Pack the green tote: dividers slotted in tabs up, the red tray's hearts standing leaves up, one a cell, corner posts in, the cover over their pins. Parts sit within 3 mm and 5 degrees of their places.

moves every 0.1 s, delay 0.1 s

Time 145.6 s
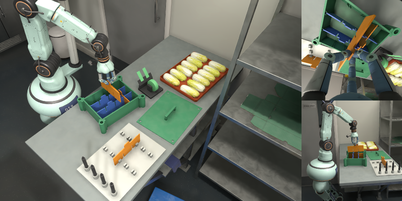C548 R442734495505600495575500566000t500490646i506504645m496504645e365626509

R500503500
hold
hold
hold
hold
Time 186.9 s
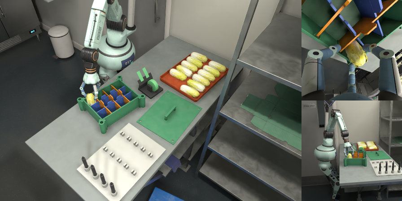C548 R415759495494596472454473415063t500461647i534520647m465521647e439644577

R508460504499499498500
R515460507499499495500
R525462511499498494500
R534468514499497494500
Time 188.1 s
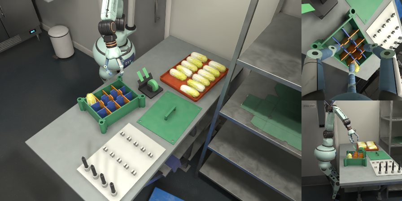C548 R457728512518593468456479413066t500459647i536521646m464520647e450629608

R549502519499498493500
R550503519500498492500
R550504519499497492500
R549506518499497493500
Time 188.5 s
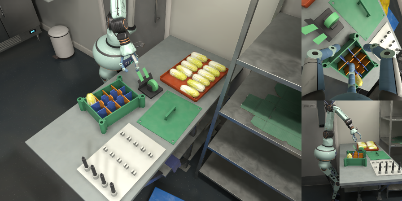C548 R479728520528590468457482412066t500459647i536521646m464520647e453627615

R549508518499497493500
R548509517499497493500
R548510516499498493500
R548511516499498493500
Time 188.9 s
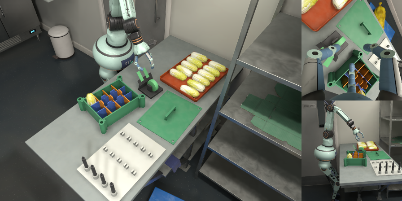C548 R500732528538586467458485410066t500459647i536521646m464520647e454627616

R549513516499497492500
R549515516499497492500
R548517515499497493500
R548519514499497493500
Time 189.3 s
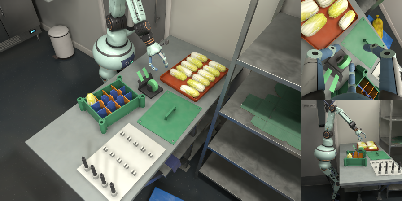C548 R522737535548581467460487409066t500459647i536521646m464520647e459629613

R548521513499497492500
R547523512499498493500
R544526510498498493500
R543530508498497493500
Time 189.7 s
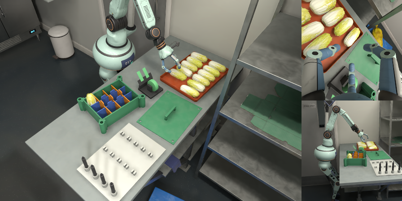C548 R543746542557576468462490408066t500459647i536521646m464520647e469633605

R540534504498497493500
R536537502499498493500
R529536499499498494500
R522532498499498495500
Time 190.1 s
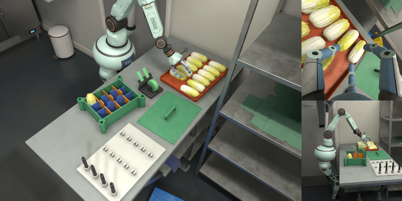C548 R560759544565569469464492407066t500459647i536521646m464520647e483643596

R513522498
R506512498
hold
R500501499
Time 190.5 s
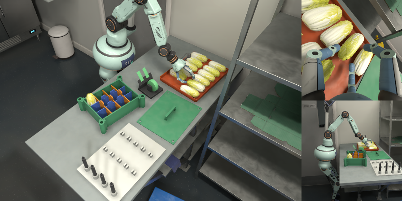C548 R566768544568566470466493406066t500459647i536521646m464520647e491651591

hold
hold
hold
R502503499
R504506498500499500500
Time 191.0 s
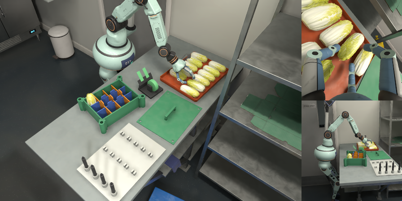C548 R567769543568566470466493406066t500459647i536521646m464520647e491652590

R506510497
R507513496500499500500
R508515497
R507514497
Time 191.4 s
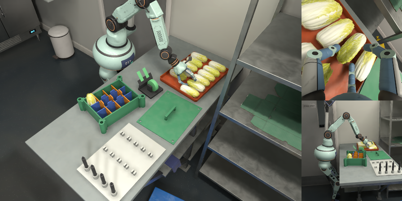C548 R569773542569566471467493406066t500459647i536521646m464520647e494655588

R505510498
R503506498
hold
R500501500
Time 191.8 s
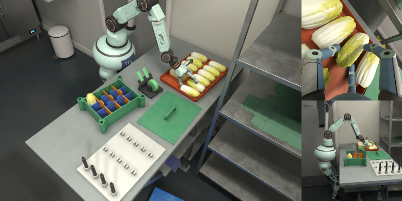C548 R571778541569566471467493406066t500459647i536521646m464520647e497659586

Rt500506500i495497500m505497500
Rt500512500i490494500m511494500
Rt500512500i490494500
Rt500506500i490494500m504498500
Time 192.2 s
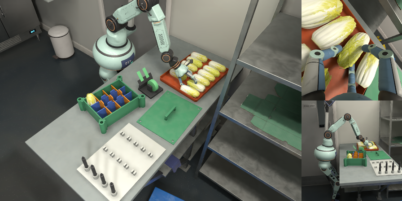C548 R571778541569566471467493406054t500465647i530517647m469518647e497659586

Rt500498499i493496500m499499499
Rt500506498i496498498m507494497
Rt500510497i493496497m512492496
Ri495498497m511493497
R500500500i493496497m511492497
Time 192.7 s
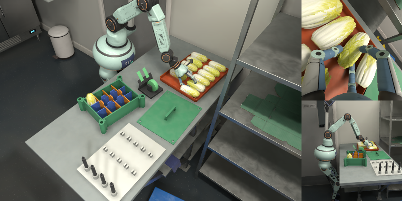C548 R571778541569566471467493406051t500466647i527515647m470519647e497659586

R500497499
R500494497i493496498
R500488494i494498499m510491497
R500482492i497499500m509491497
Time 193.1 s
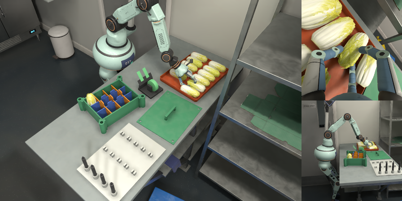C548 R571776541569566471467493406048t500467647i524513645m471519647e496658586

R502477488i497499499
R504476486
R506481487
R506488490
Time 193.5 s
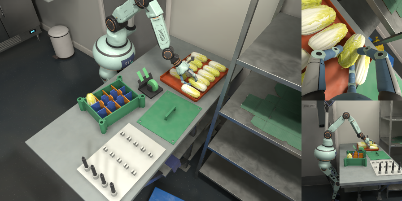C548 R572768537569566471467493406045t500467647i520512644m470518647e493654588

R504493494
hold
hold
hold
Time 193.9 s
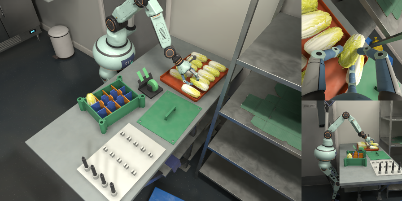C548 R574765534569567471467493406045t500467647i520512644m471519647e492653588

hold
hold
R500500501
hold
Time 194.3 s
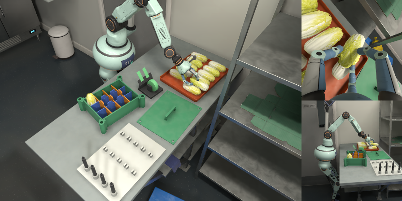C548 R574765534569566471467493406045t500467647i520512644m471519647e492654588

hold
hold
hold
hold
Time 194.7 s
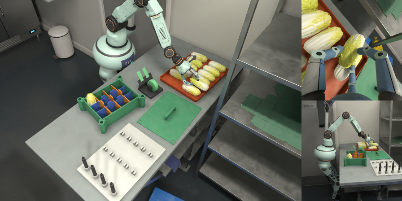C548 R574765534569566471467493406045t500467647i520512644m471519647e492653588

Ri500499500m507491497
Rt500508498i501500500
hold
Rt500507498m506491497
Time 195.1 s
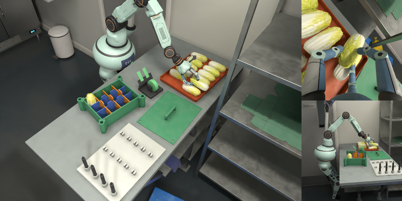C548 R574765534569566471467493406045t500467647i520512644m471519647e492653588

Ri501501501
Rm506492498
Rt500506498i502501501
Rm506493498
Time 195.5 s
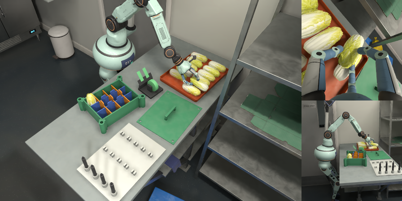C548 R574765534569566471467493406047t500467647i521512645m470519647e492653588

hold
Ri501501500
Rm506494498
Rt500505499
R501499500t500507499i499499500m508492498
R502498500501499502500t500510497i495497498m512489496
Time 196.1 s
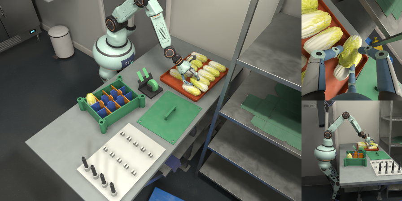C548 R574765534569566471467493406048t500467647i523514645m469519647e492653588

R503496499502499504500t500511497i494496498m513489496
R504496499503500506500m513489495
R505495498503500507500
R505494498504500507500
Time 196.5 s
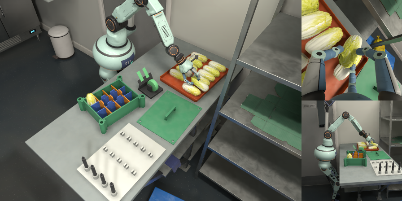C548 R575763534564572474468494405043t500468647i518510643m471520647e492653589

R505494498503500507500
R505492497503500506500m510487496
R505489497503500506500
R504488498503500507500
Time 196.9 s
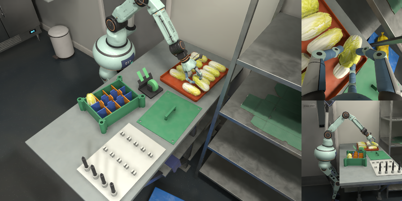C548 R578760533557579477469495405042t500468647i518510643m471520647e492653589

R501485497503500508500
R493476494503499508500
R484467491502498508500
R473464489502497508500
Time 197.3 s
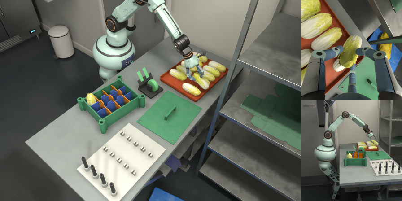C548 R577754532549585481470496405042t500468647i518510643m471520647e491652590

R464467487503496509500
R458471484504496509500
R456476482503496509500
R454480482503496509500
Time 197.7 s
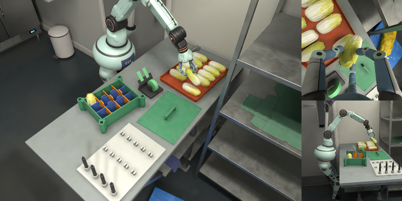C548 R560738525538592488477497403042t500468647i518510643m471520647e483646591

R453482482503496509500
R453485482503495509500
R453485481503495509500
R451487481504496510500
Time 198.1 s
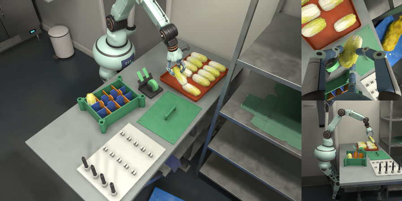C548 R540731518526596494484498401042t500468647i518510643m471520647e476643590

R452489482504496510500i499500500m510486496
R452490482503495509500
R452490482503495509500
R451490481503496509500
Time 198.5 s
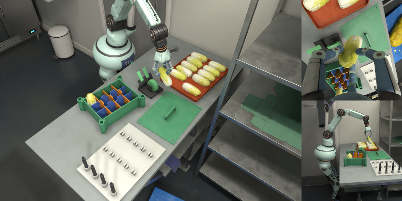C548 R521727511515599499489500401042t500468647i517510643m471519647e472643586

R452492481503496509500
R451493481503496510500
R452493481503496509500
R452494481503495509500
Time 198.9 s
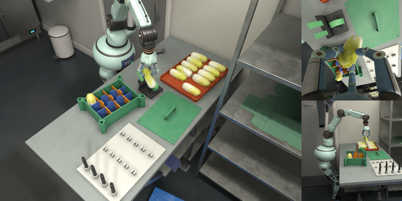C548 R497722502500600504496504400042t500468647i517510643m470519647e467645580

R451495481503495509500
R451496481503496510500
R451496481503496510500
R450497481503495510500
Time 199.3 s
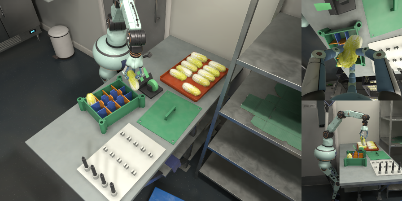C548 R475720494486599509501509400042t500468647i517510643m470519647e463650573

R450498481503495509500
R450499481503496509500
R451501481503496510500
R450503481502496510500
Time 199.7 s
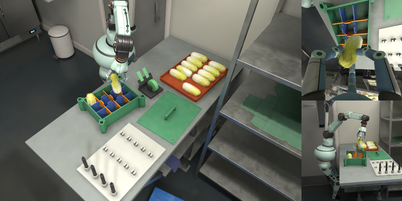C548 R455719486475596512506514401042t500468647i517510643m470519647e458656565

R453506482502496509500
R457512484502496509500
R466519487502496508500
R479523491502497505500
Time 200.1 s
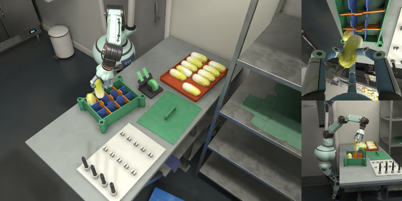C548 R432723478460591514510519402042t500468647i517510643m470519647e452665557

R490524495501499503500
R496517499
R500510500i499501499
hold
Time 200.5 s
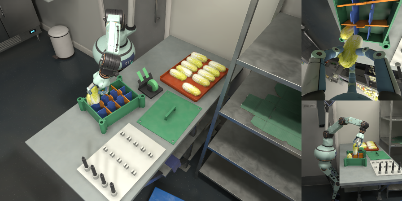C548 R428732476456589514511521403042t500468647i517510643m470519647e451669554

hold
R500500500
hold
hold
hold
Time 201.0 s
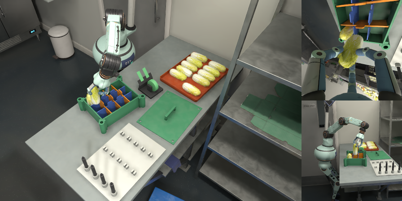C548 R428732476456589514511521403042t500468647i517510643m470519647e451669554

R500501500
R500503501
R499506501499500499500
R499510501
R499519501
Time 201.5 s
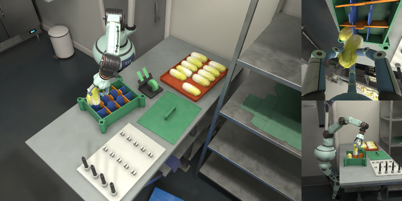C548 R428734476457589514511520403042t500468647i517510643m470519647e451668554

R500527500
R501531500
R501533500
R500534500
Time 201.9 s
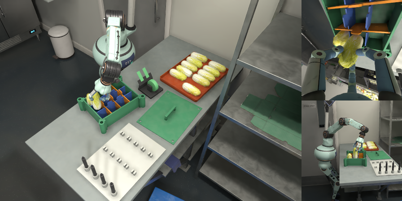C548 R428744477457589513511520403042t500468647i517510643m470519647e451670553

R500533500
R500526500
R500520500
R500511500
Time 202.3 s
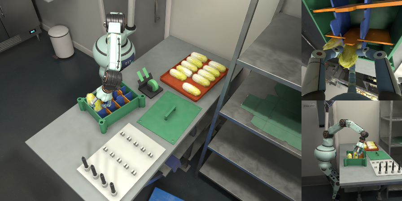C548 R428759477457589514511520403042t500468647i517510643m470519647e451675551

R500507500
hold
hold
Rt500508498i500500501m509491497
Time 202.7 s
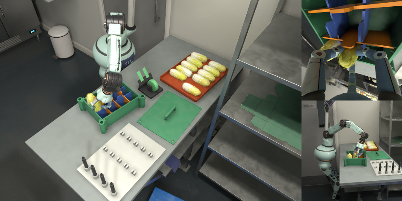C548 R428761477457589513511520403042t500468647i517510643m470519647e451676550

Rt500503499i500500501m503496499
Rt500499500i501501500m499500500
Rt500497500i503502500m497501500
Rt500495500i505503500m496502500
Rt500492500i512507502m494502499
Rt500492500i513507503
Rt500494500i511506503m499499500
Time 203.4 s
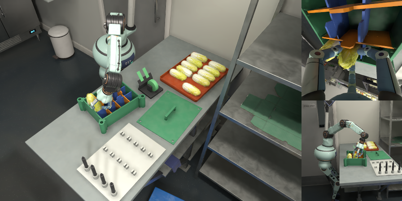C548 R428761476457589513511520403050t500464647i520513643m466521647e451676550

Rt500499500i508503502m502498500
R501501500t500502500i508504502
Ri509504502
Ri511505503
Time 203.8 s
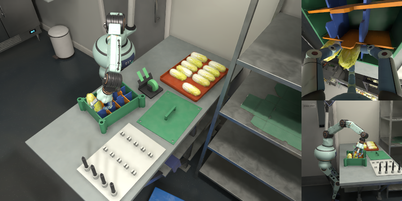C548 R428761477457589513511520403061t500458647i528517645m464521647e451676550

Ri512505503
R500502499i512505503
Ri513506503
Ri513506502
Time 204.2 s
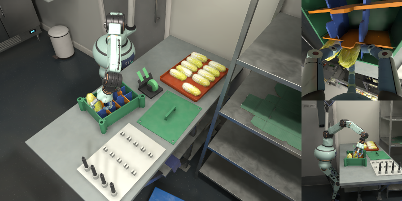C548 R428761476457590513511520403061t500460647i530517646m465520647e451676550

Ri514507502
R500502500i515508502
R500498500i515508502
R501491500i515508502
R502479501i505502501
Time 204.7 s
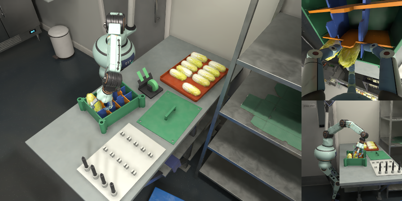C548 R428760476457590513511520403067t500460647i538522647m465520647e451676550

R505470502t500499500i501499500m499500500
R513468504498500499500i493497499
R524472507497501498500i493496499
R536479511496502497500i494497499
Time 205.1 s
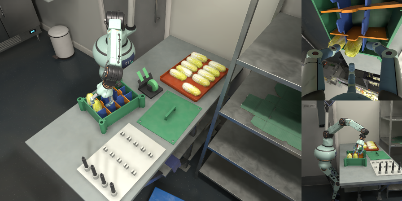C548 R429751477457590513511519403071t500460647i543524648m465520647e452670553

R544486513495502497500
R548492514495502496500
R549495514495502496500
R549497514495502496500
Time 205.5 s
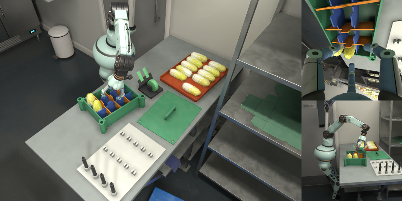C548 R448743482462592507510511401067t500459647i537521647m465520647e459661561

R549498514495502496500
R549500514495502496500
R549500514495502496500
R550501514494502496500
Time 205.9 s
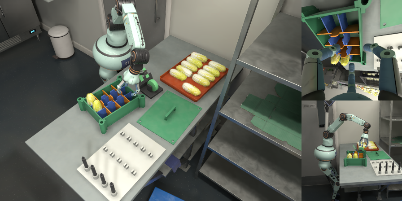C548 R470742488467594500507503400067t500459647i536521647m465520647e467656567

R549501514494502496500
R549502514495502496500
R549503515495502496500
R549504514495502496500
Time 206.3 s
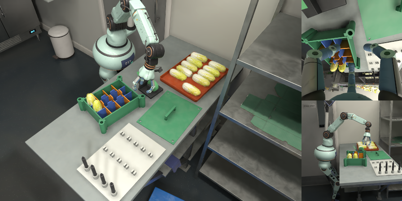C548 R489742493471596494504495400067t500459647i536521647m465520647e474654573

R550504515495502496500
R550504514495502496500
R549505514494502496500
R550506515494502496500
